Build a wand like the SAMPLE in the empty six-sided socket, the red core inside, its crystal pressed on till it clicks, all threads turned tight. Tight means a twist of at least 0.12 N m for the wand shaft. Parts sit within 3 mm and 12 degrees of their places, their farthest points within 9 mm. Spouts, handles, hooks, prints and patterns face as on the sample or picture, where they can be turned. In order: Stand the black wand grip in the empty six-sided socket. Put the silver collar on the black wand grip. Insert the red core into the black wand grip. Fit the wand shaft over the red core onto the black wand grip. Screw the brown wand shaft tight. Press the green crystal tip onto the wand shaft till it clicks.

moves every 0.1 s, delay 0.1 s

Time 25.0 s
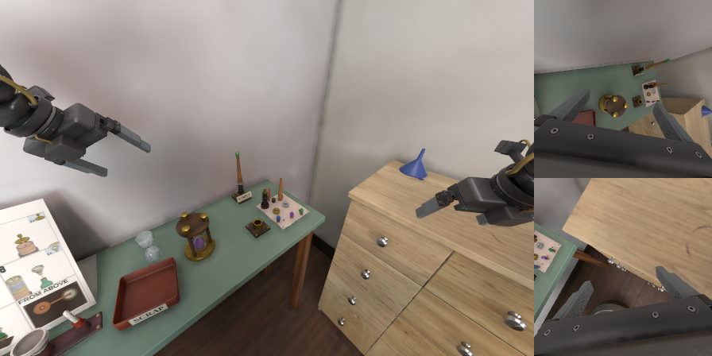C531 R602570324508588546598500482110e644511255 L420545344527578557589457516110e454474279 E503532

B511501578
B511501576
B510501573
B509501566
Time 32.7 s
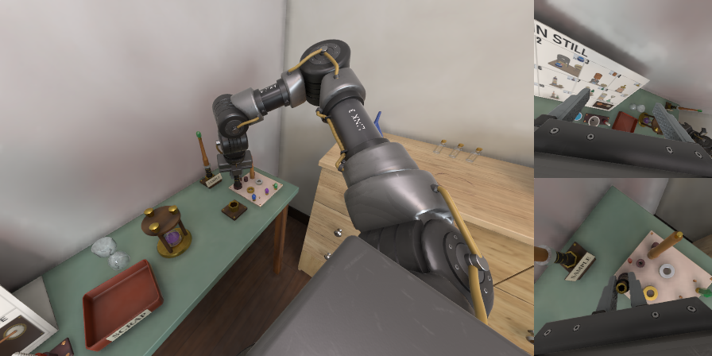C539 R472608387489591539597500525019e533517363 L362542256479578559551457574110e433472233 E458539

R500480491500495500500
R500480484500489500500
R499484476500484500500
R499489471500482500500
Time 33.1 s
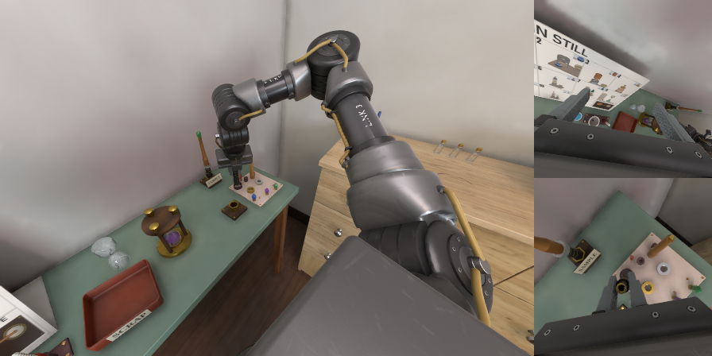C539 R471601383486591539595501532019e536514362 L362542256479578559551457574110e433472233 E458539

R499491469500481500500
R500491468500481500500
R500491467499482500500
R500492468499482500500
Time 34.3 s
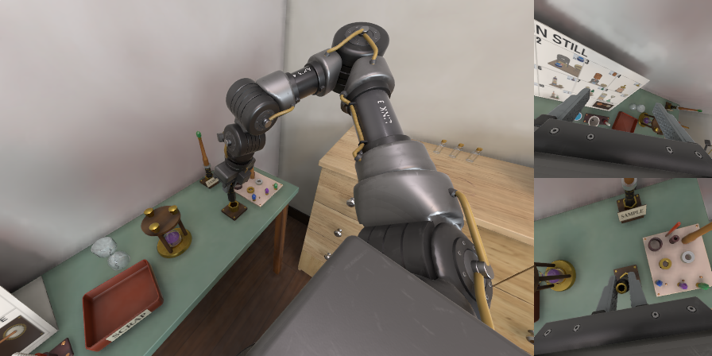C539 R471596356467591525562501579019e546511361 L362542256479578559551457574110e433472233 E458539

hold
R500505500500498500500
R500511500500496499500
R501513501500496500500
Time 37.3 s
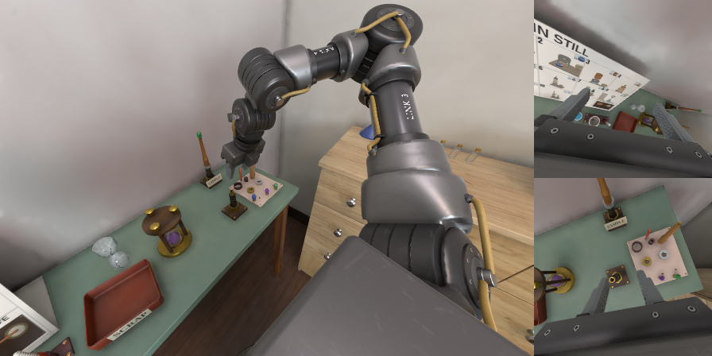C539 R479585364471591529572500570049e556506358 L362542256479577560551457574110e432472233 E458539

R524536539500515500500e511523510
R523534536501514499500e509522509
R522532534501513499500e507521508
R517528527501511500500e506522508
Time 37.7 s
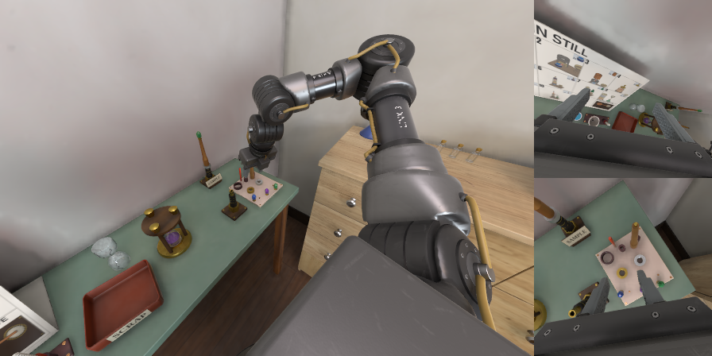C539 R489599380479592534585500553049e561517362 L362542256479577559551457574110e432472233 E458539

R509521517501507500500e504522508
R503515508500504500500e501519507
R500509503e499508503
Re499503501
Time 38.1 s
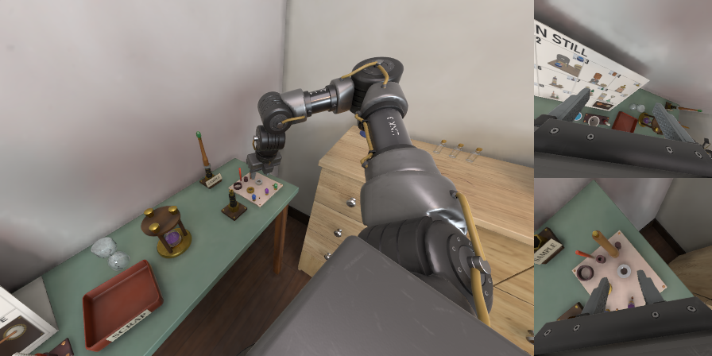C539 R494609388483592536591500542049e562526365 L362542256479578559551457574110e432472233 E458539

R500501500
hold
hold
hold
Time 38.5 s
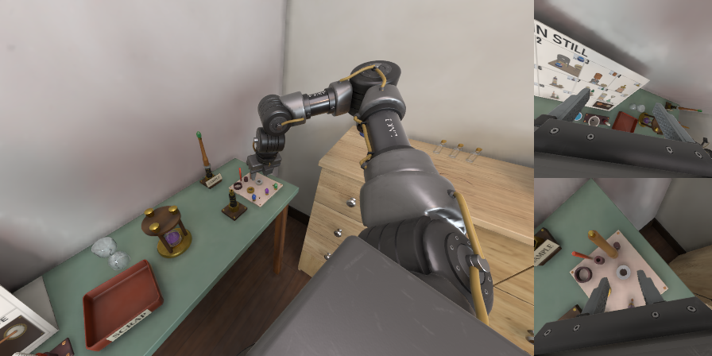C539 R494610389483592537591500542049e563526366 L362542256479578559551457574110e432472233 E458539

R498504501
R497510504501501501500
R497515506
R498516507
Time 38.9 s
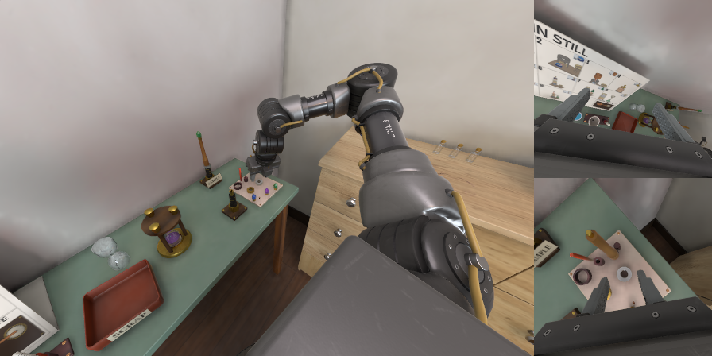C539 R493614390483591537591500541049e561529366 L362542256479578559551457574110e432472233 E458539

R498513505
R498510504
R498506502e500510503
R499504501e501509502
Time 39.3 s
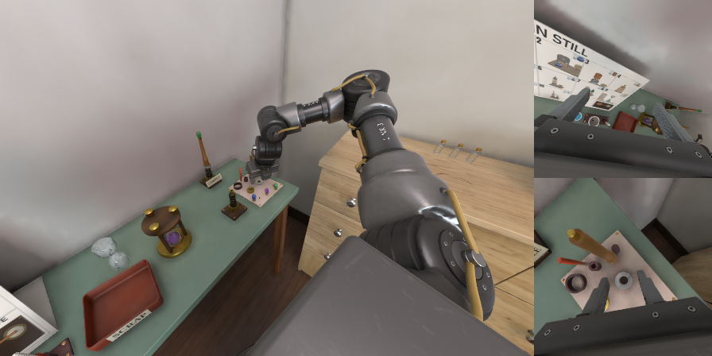C539 R493618392483591537591500541049e560531367 L362542256479578559551457574110e432472233 E458539

R500502501e501506501
hold
hold
R500500499500500500474
R500500500
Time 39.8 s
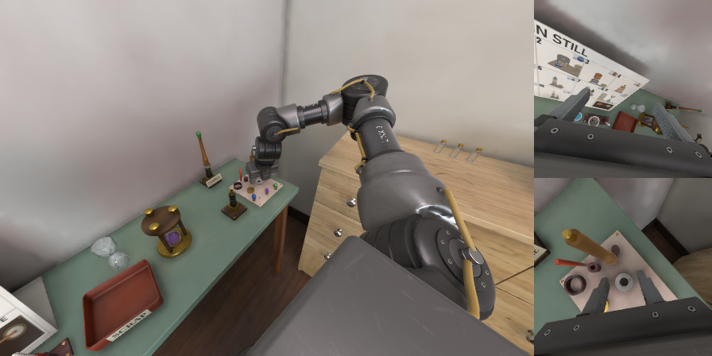C539 R492618392483591538591500541049e561534368 L362542256479578559551457574110e432472233 E458539

hold
R500500500
hold
hold
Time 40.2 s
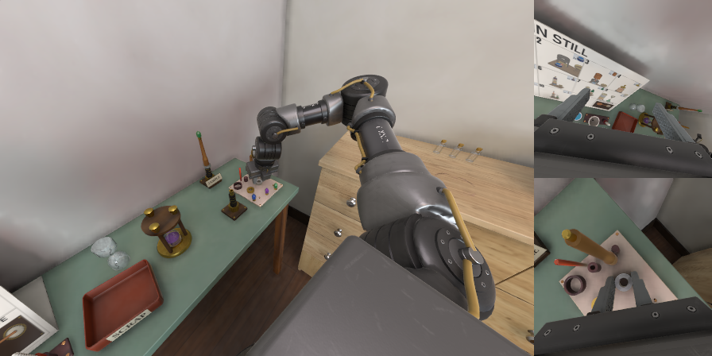C539 R492619392483591537591500541028e561534368 L362542256479578559551457574110e433472233 E458539

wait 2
R499492499500499500500
R497483496
R490475483500498500500
R483471469500497500500
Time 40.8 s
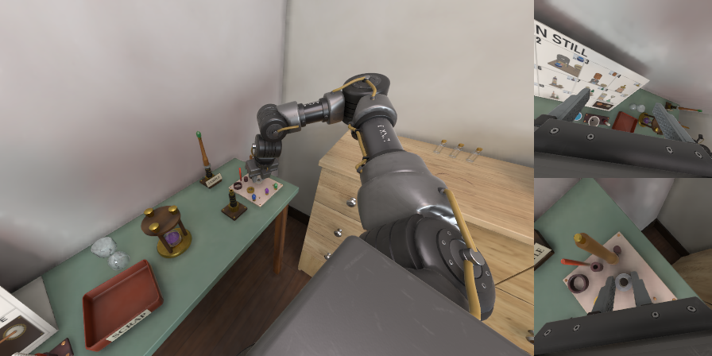C539 R492615391482591537591500542028e561532367 L362542256479578559551457574110e432472233 E458539

R478469461500496499500
R476468459500496499500e472467492
R476468458499496500500e470458485
R477468459499496500500e471458482
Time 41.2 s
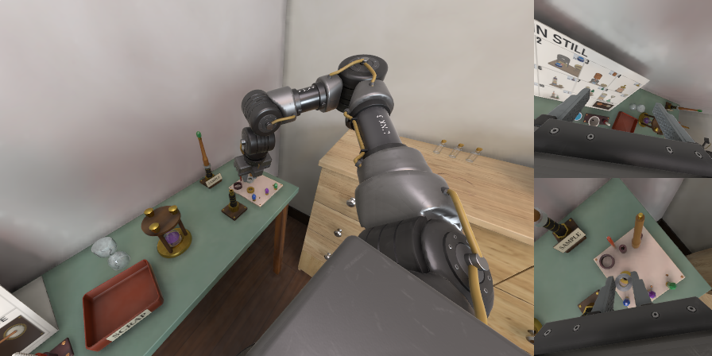C539 R484603377481591537588500547028e552522365 L362542256479578559551457574110e433472233 E458539

R478470461500496500500e473465483
R480474465500497500500e475468481
R485486474499497500500e481476484
R491496483e487486489
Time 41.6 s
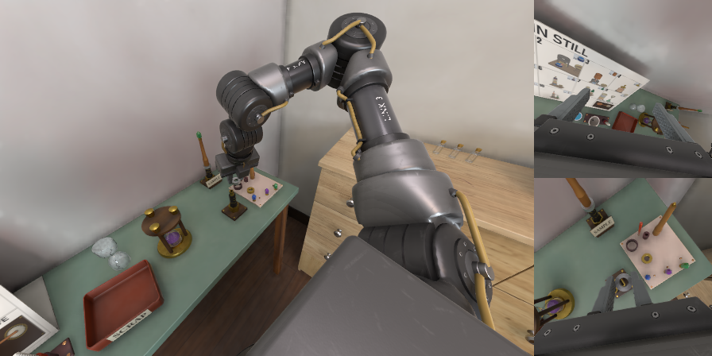C539 R474591361479591536586500551028e541506358 L362543256479578559551457574110e432472233 E458539

R496503492e492495496
R499505498
R500504500
hold
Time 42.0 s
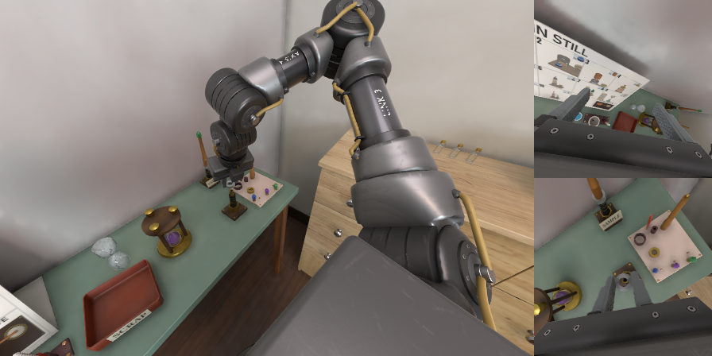C539 R472591356478591535585500553028e537502355 L362543256479578559551457574110e432472233 E458539

R500500500
hold
hold
R500506500
R500512500501500500500
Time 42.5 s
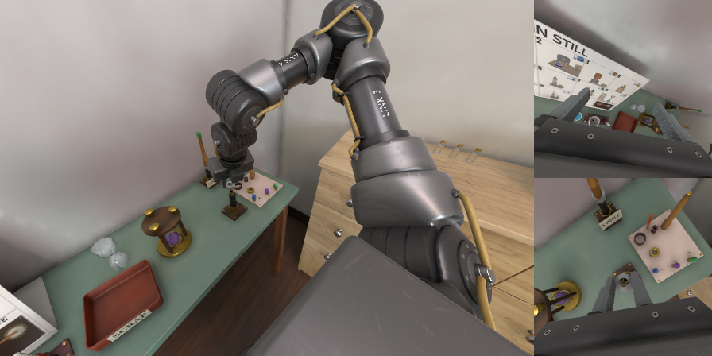C539 R472591357478591535585500553028e537503356 L362543256479578559551457574110e432472233 E458539

R499514501
R499513501
R500512500
R501511499
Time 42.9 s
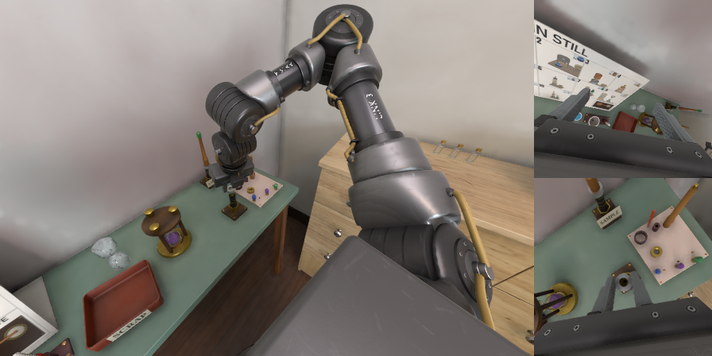C539 R472596357478591535585500553028e534506357 L362543256479578559551457574110e432472233 E458539

R500509499
R500506500
hold
R500501500
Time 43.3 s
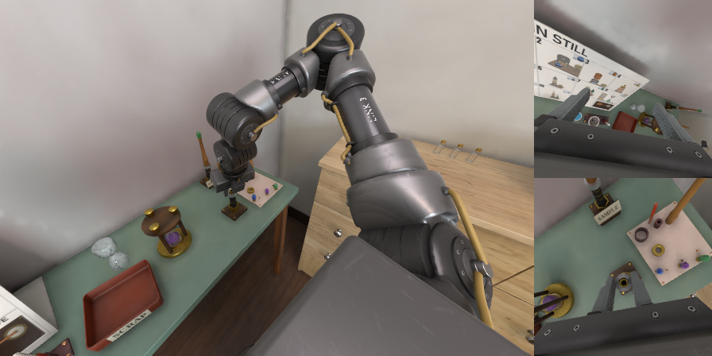C539 R472600357478591535585500553028e533508358 L362543256479578559551457574110e432472233 E458539

hold
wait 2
R500500500500500500518
hold
hold
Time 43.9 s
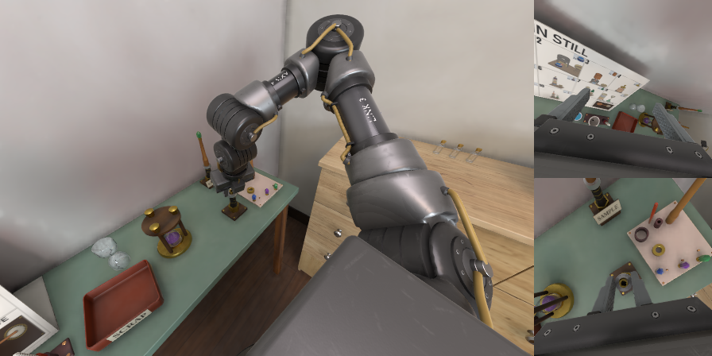C539 R472601357478591535585500553032e533509359 L362543256479578559551457574110e432472233 E458539

hold
R501499499
R502493497
R503486496
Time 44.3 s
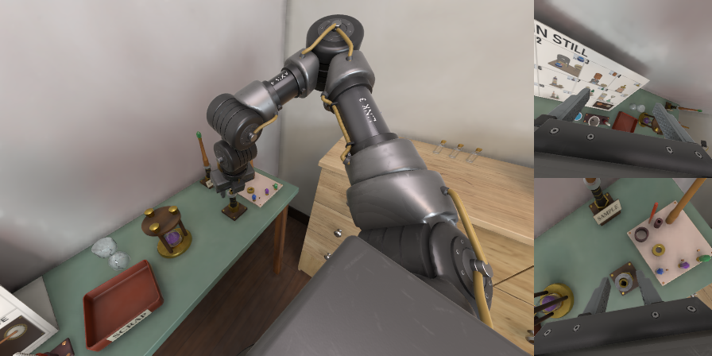C539 R472600357478591535585500553046e533509359 L362543256479578559551457574110e432472233 E458539

R505482502
R506483512500500500481
R505489531e524503503
R503497546e525511508
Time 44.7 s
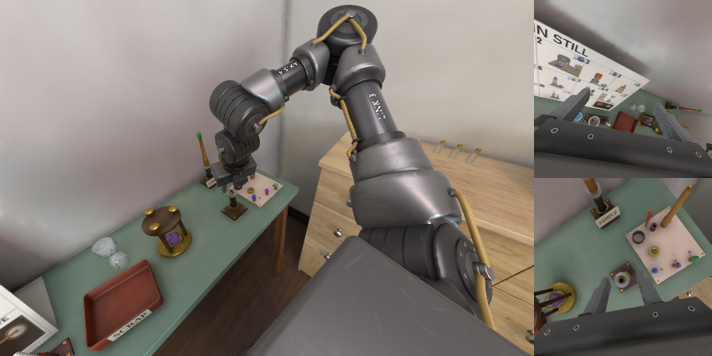C539 R473594358478591535585500553046e538506358 L362543256479577560551457574110e432472233 E458539

R503500554e522515509
R503500554
R504500550
R503501543
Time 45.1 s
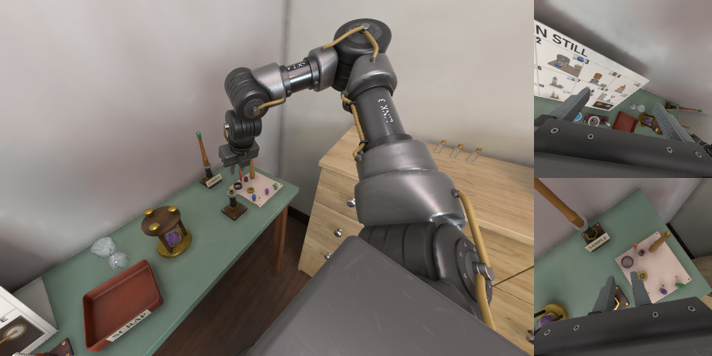C539 R475593378478591535585500553027e547511360 L362542256479578559551457574110e432472233 E458539

R501506529501501500500
R500509516
R499508507
R499506503
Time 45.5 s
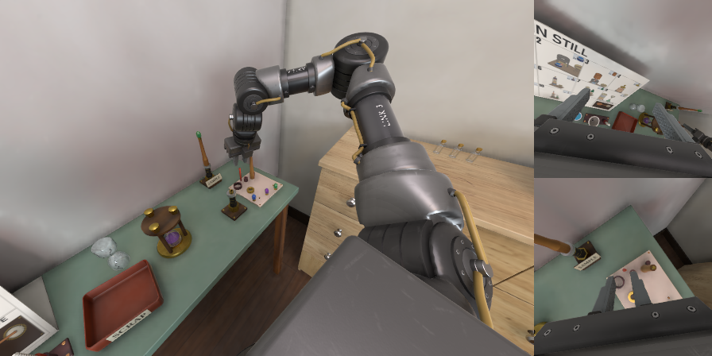C539 R476595391479591535585500552027e549515363 L362542256479578559551457574110e432472233 E458539

hold
hold
hold
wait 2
R499499499
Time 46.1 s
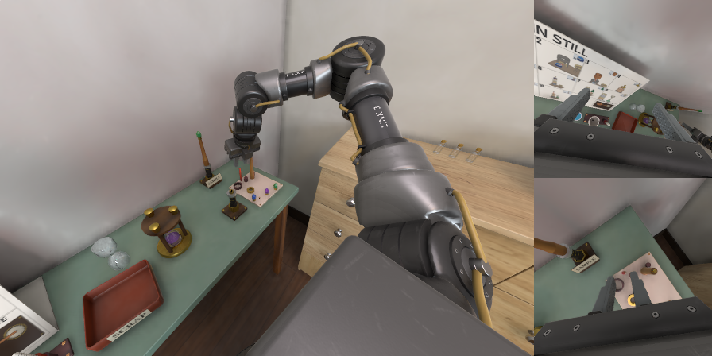C539 R475597392479591536585500552027e548516363 L362542256479578559551457574110e432472233 E458539

hold
hold
hold
R499505502
R498510504
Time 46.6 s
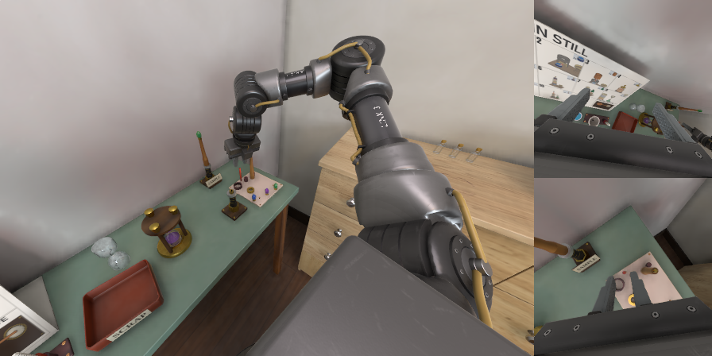C539 R475596392479591536585500552027e548516363 L362542256479578559551457574110e432472233 E458539

R497516506
R496517507
R496514506
R497510504
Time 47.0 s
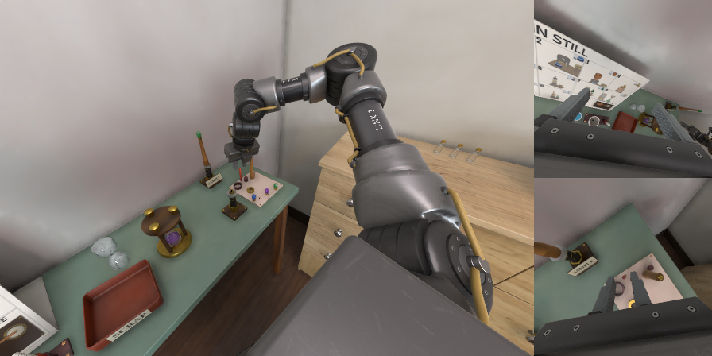C539 R474602394479591536585500552027e546519365 L362542256479578559551457574110e432472233 E458539

R499506502e501510504
R500504501
R500502501
hold
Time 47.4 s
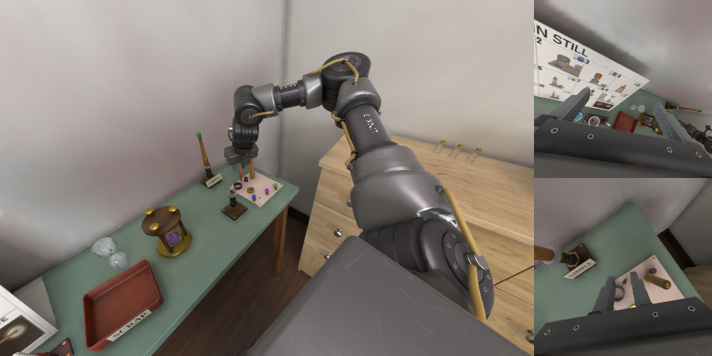C539 R473606396479591536585500552027e545523366 L362543256479578559551457574110e432472233 E458539

hold
R500499500500500501473
R500500500
hold
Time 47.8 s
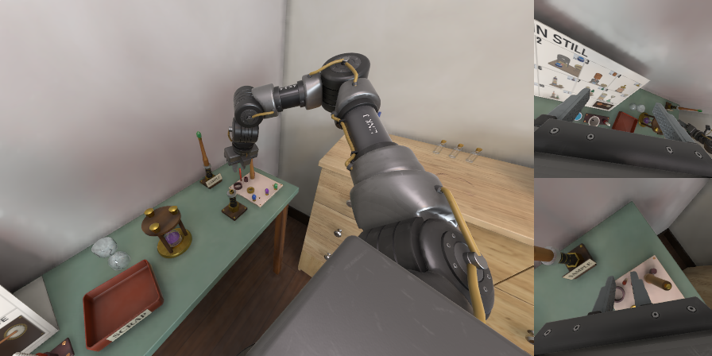C539 R473606396478591536585500552024e546523366 L362543256479578559551457574110e432472233 E458539

hold
hold
hold
hold
hold
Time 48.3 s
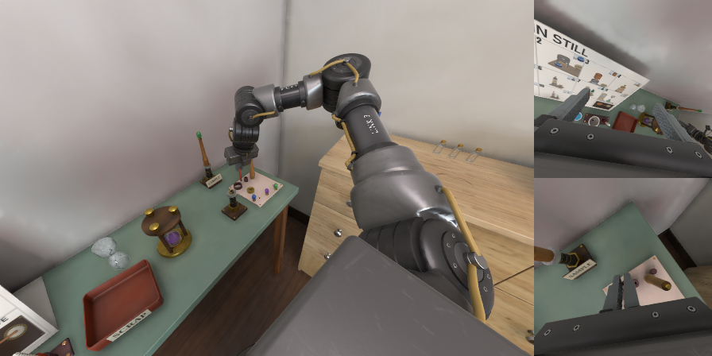C539 R473606396478591536585500552006e546523366 L362543256479578559551457574110e432472233 E458539

R500493500
R500485499
R499476494500499500500
R500472486
R499471473500498499500
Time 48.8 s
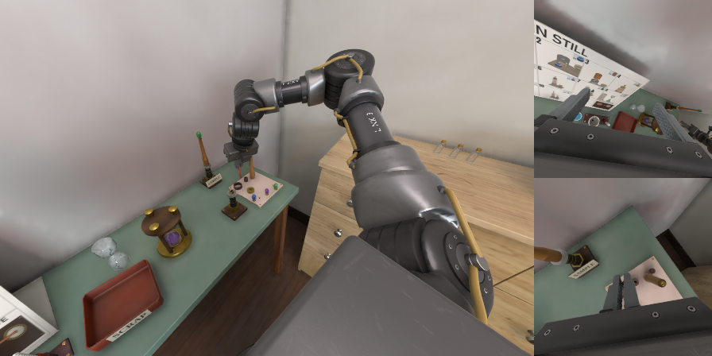C539 R473599394477591535585501553006e547519364 L362543256479578559551457574110e432472233 E458539

R498472463500498499500
R498473457500498500500
R498474455500498500500
R498474455500497500500e495469482
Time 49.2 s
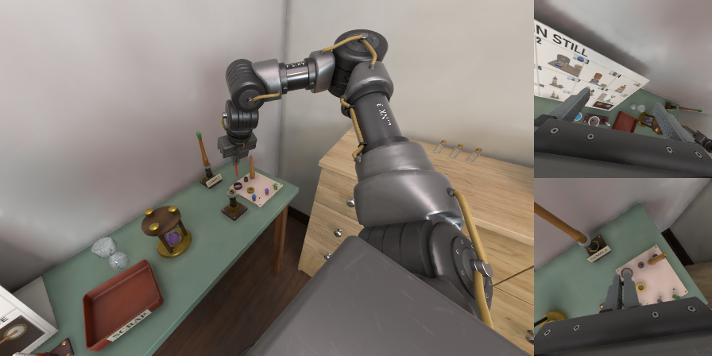C539 R472588381477591535584500555006e547512361 L362543256479578559551457574110e432472233 E458539

R498474456499497499500e495463477
R499477461499498499500e495470480
R499482467499498500500e496479485
R499493478
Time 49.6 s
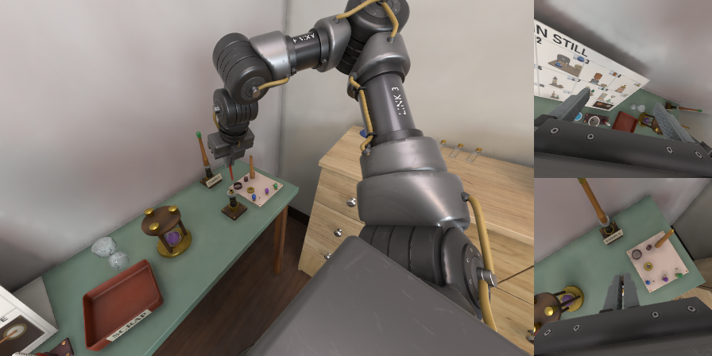C539 R471577362476591534581500558006e545498353 L362542256479577559551457574110e433472233 E458539

R500503488
R500506495
R499505498500499500500
hold
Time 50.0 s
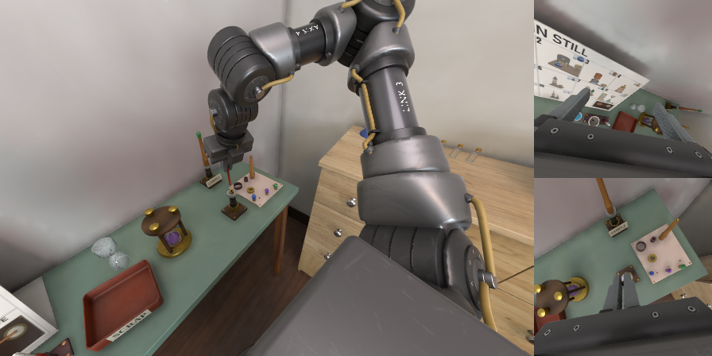C539 R471577357475591534581501559006e544497352 L362543256479578559551457574110e432472233 E458539

R500501500
hold
hold
hold
R500505501495500497500
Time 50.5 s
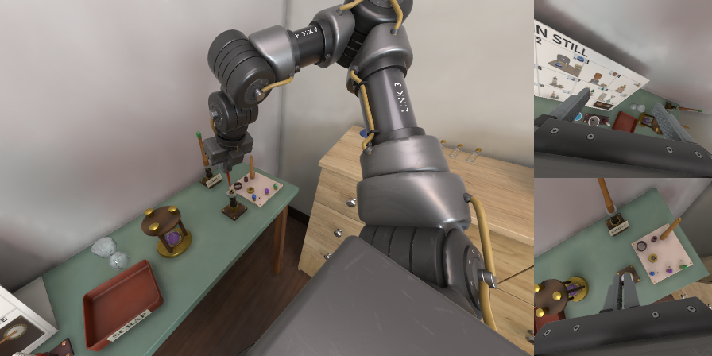C539 R471578357475591534580500559006e544497352 L362543256479578559551457574110e432472233 E458539

R499510502491500495500
R499513503491500496500
R500512503494500497500
R501513501
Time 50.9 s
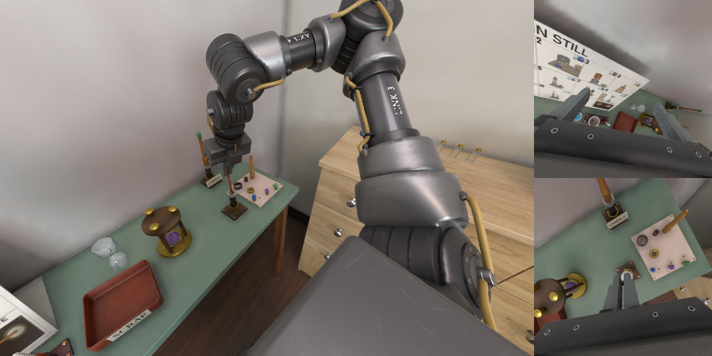C539 R471582357480595524581502559006e543500354 L362543256479578559551457574110e433472233 E458539

R500515500
R500522499
R500533501
R501539502
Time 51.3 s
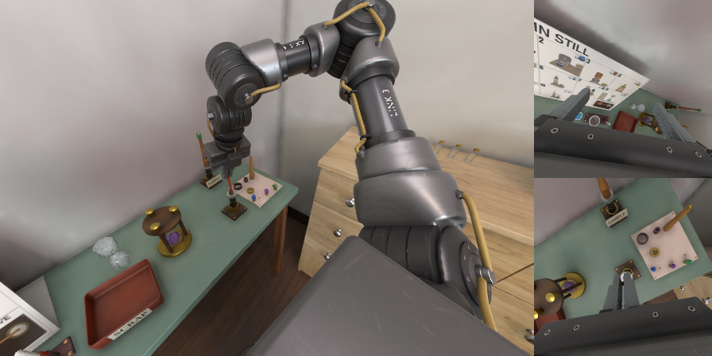C539 R470584359480595525581502559006e541503357 L362543256478577560552457574110e432472235 E458539

R499504505499500500500
R501502502498500499500
hold
hold
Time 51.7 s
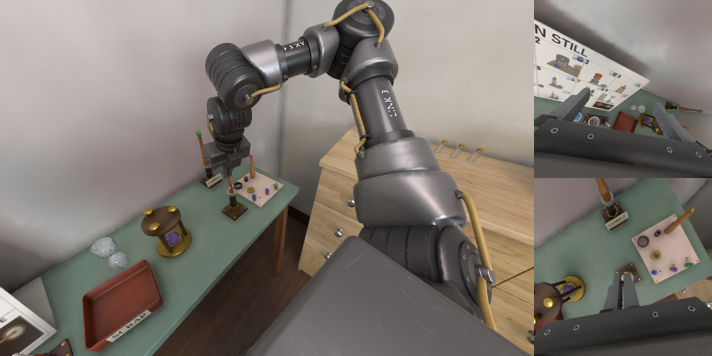C539 R470585358480595525581502559005e541503355 L362543256479578559551457574110e432472233 E458539

hold
R499492500500499500500
R500487501501498501500
R501488500502494504500
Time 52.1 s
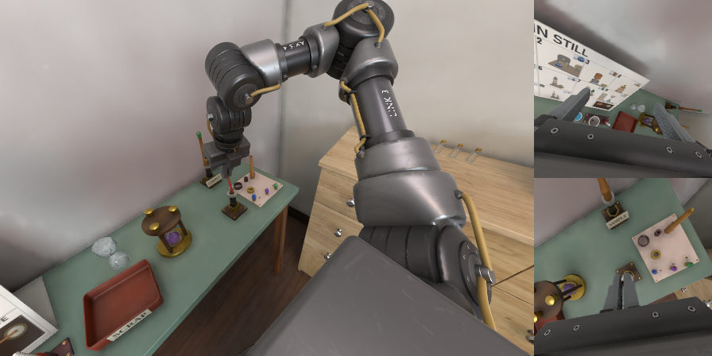C539 R470583358479595525580502560005e541503356 L362542256479578559551457574110e433472233 E458539

R501494498504489506500
R501498498505486507500
R501499498505485508500e525508505
R501498498505485509500
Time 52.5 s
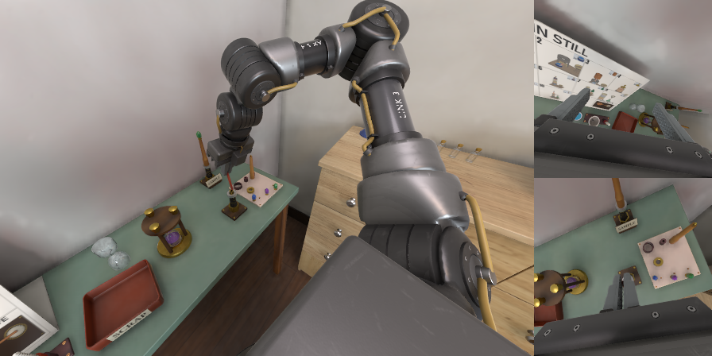C539 R470581358467591526569505572005e548504357 L362542256479577559551457574110e432472233 E458539

R501497498506485509500
R501498497506485508500
R501498497505485508500
R501498498504486508500
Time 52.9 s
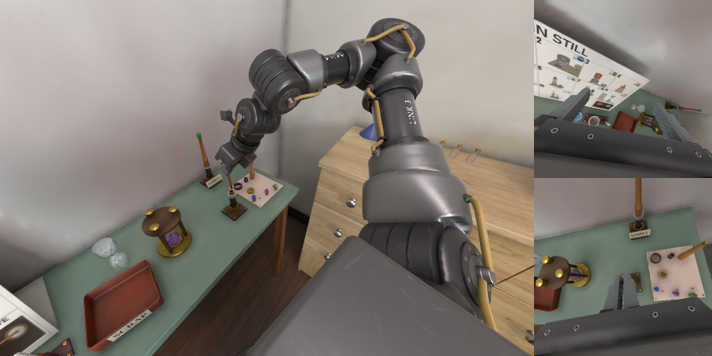C539 R470580357451584524551505586005e560510359 L362543256479578559551457574110e432472233 E458539

R501498498504488507500
R501499498503491505500
R500499498502494503500
R499500499501497502500
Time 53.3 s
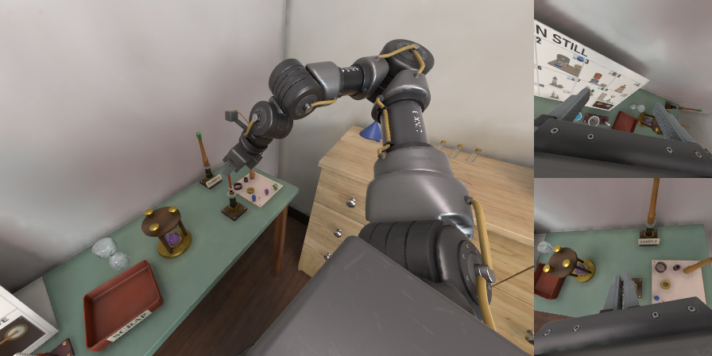C539 R471580356440578520537505593005e569517360 L362543256479578559551457574110e432472233 E458539

R500500500501498501500
hold
hold
hold
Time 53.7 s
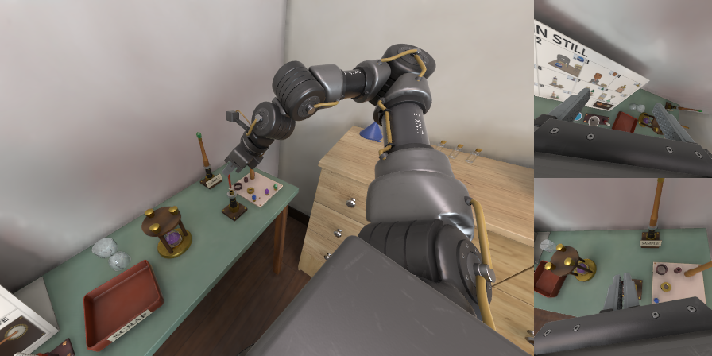C539 R471580356439577519534504594005e571519361 L362543256479578559551457574110e432472233 E458539

hold
R500506500
R500512500
R500514500
R500514500
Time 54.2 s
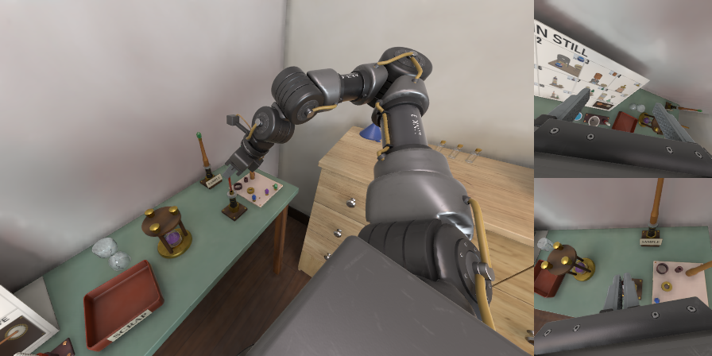C539 R471583356439577519534504594005e571521362 L362543256479578559551457574110e432472233 E458539

R500518499e499508504
R500523499e497511505
R500523500e497512505
R500520500e499511505
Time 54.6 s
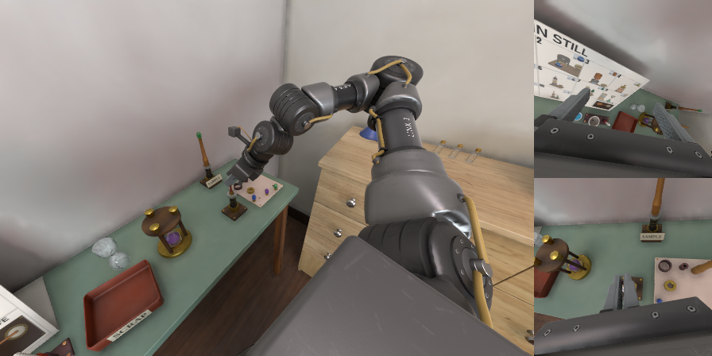C539 R471591356439577519534504594005e570524363 L362543256479577559551457574110e432472233 E458539

R500513500e499508503
R500508499e499504502
R500503499500500500500
hold
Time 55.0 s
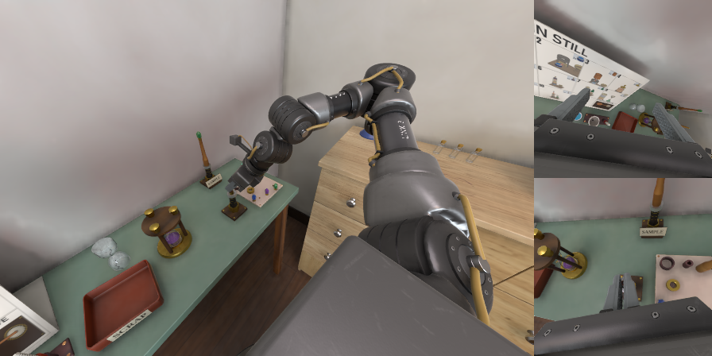C539 R471596356439577519534504594005e569527364 L362543256479578559551457574110e432472233 E458539

R500500500
hold
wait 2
R500500499500500500518
hold
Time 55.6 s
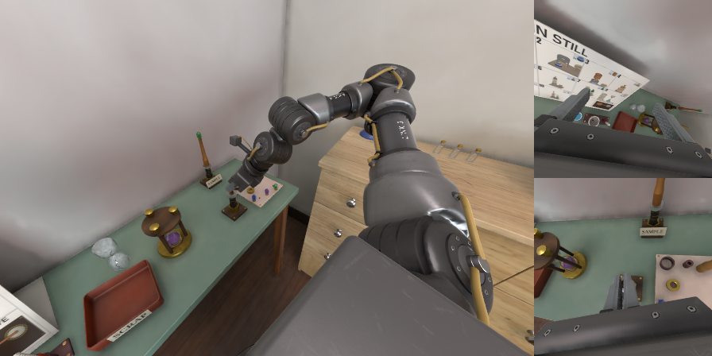C539 R471596356439577519534504594005e569527364 L362543256479578559551457574110e432472233 E458539

hold
hold
hold
hold
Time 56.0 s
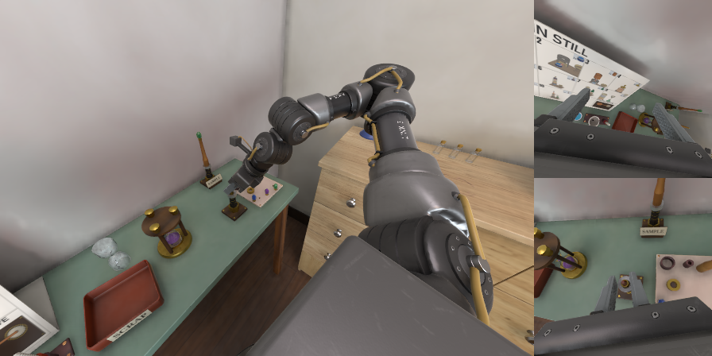C539 R471596356439577519534504594023e569527364 L362543256479578559551457574110e432472233 E458539

R501499500
R505494499
R509489498
R513485500500498498500
R514485506500496494511
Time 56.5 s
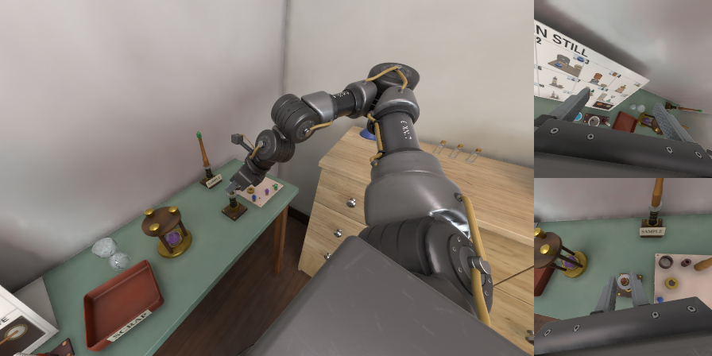C539 R473593355439577519534504594023e573526363 L362543256479578559551457574110e432472233 E458539

R511490518500493490500
R508496528499491487500
R506498534499490485500
R507499535500490485500e482486500
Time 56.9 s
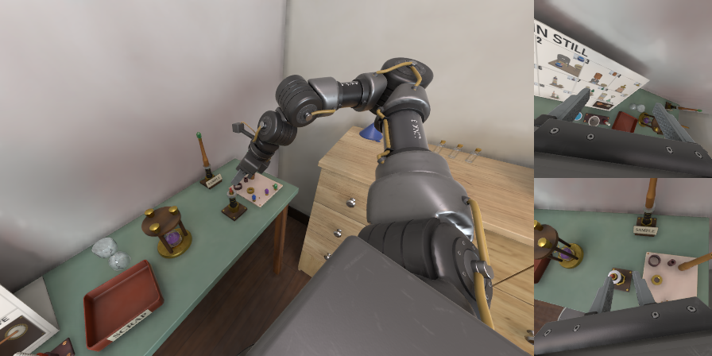C539 R477589362447584514526501597034e574524362 L362543256479577559551457574110e432472233 E458539

R507498535500490485500
R508497535500490485500
R507498535500490485500
R507499536500490484500
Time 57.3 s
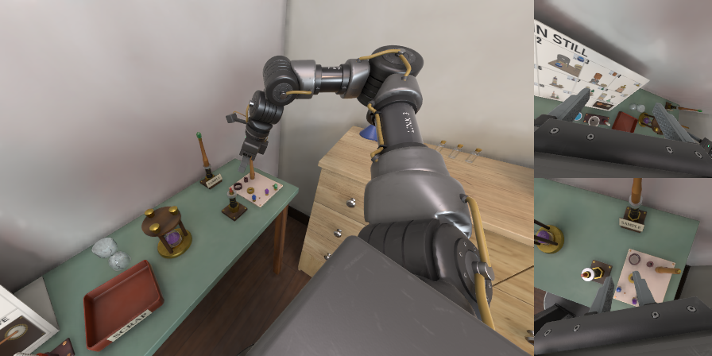C539 R481589376465593506511498599034e566519362 L362543256478577559551457574110e432472233 E458539

R507498536500490484500
R507497534500490485500
R507498530500491487500
R506500526500492489500
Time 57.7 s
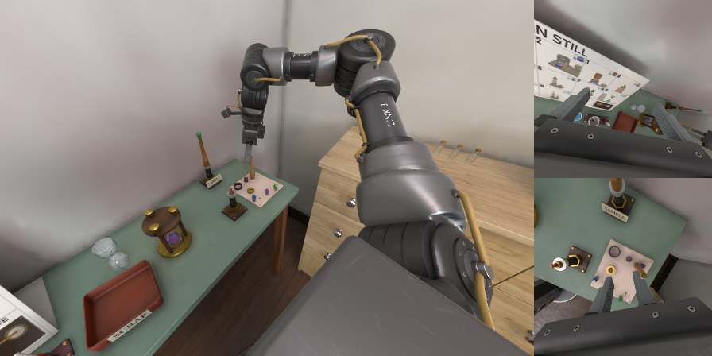C539 R484588391486599501496498600034e549513362 L362543256478578559551457574110e432472233 E458539

R504505517500495491500
R502508509501497494500
R502508503501498497500
R501505501
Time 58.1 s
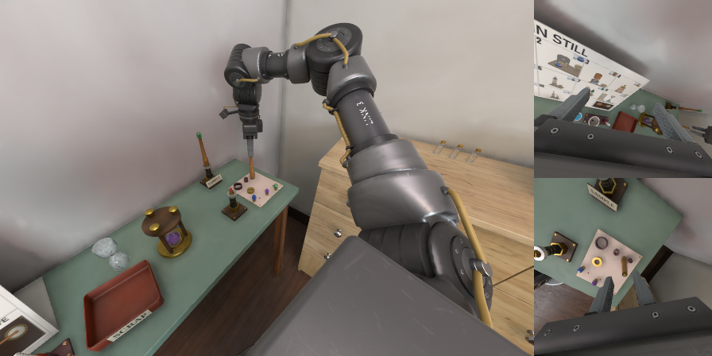C539 R486589399498600500487500599034e535512361 L362543256479578559551457574110e432472233 E458539

hold
R500501500500500499500
hold
hold
